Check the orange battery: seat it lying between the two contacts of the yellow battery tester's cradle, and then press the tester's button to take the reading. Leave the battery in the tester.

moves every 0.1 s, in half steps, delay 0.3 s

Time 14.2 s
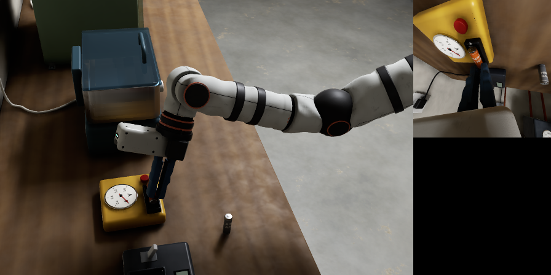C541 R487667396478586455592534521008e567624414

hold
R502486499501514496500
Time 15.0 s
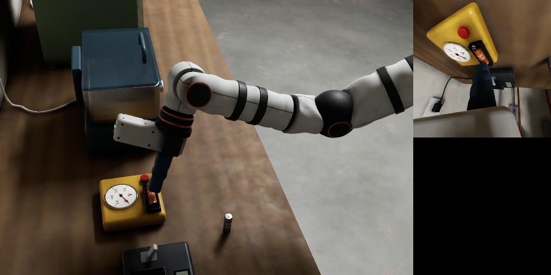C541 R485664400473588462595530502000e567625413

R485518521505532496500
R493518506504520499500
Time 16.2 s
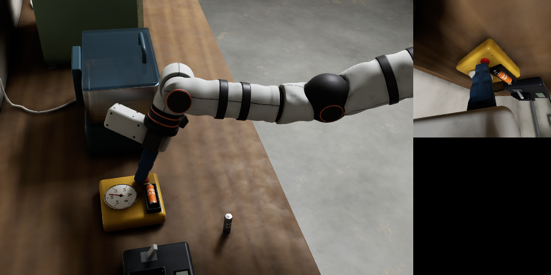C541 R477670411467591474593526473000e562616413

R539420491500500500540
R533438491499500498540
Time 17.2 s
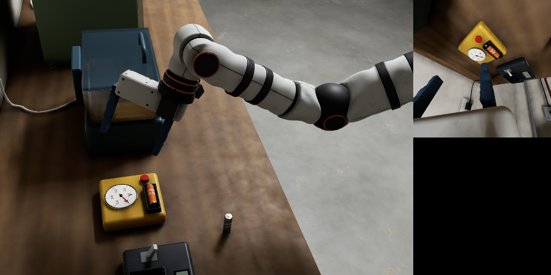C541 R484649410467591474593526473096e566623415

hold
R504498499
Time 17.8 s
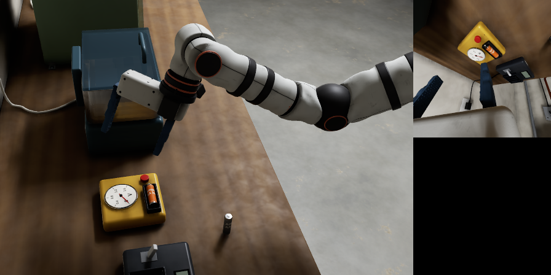C541 R485649410467591474593526473096e566623416

hold
hold
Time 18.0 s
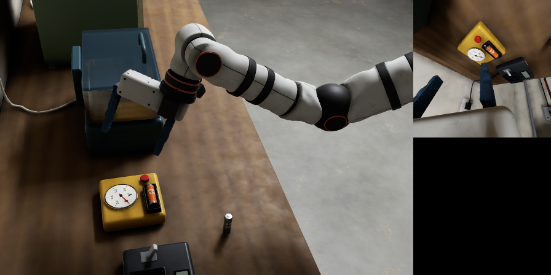C541 R485649410467591474593526473096e566623416

hold
hold
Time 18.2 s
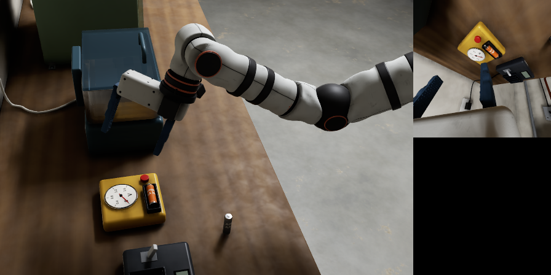C541 R485649410467591474593526473096e566623416

done
